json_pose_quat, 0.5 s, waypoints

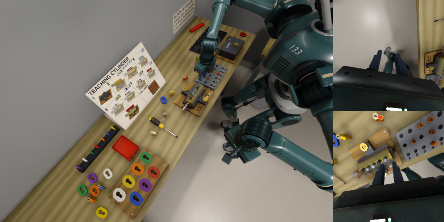R 440 -7 144, 1 0 -100, -71 -70 0, 21. L 351 421 216, 0 0 -100, 50 -86 0, 36. Base. Camera 556 572 823, 9 -46 -88, -100 -7 -7
{"right": {"position": [0.440, -0.007, 0.144], "rotation": [0.001, -0.923, 0.386, -0.003], "gripper": 0.021}, "left": {"position": [0.351, 0.421, 0.216], "rotation": [0.001, -0.965, -0.261, 0.001], "gripper": 0.036}, "base": [0.000, 0.000, 0.000]}

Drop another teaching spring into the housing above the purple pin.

{"right": {"position": [0.384, -0.098, 0.113], "rotation": [-0.001, -0.922, 0.386, -0.001]}, "left": {"rotation": [0.002, -0.965, -0.261, 0.001]}}
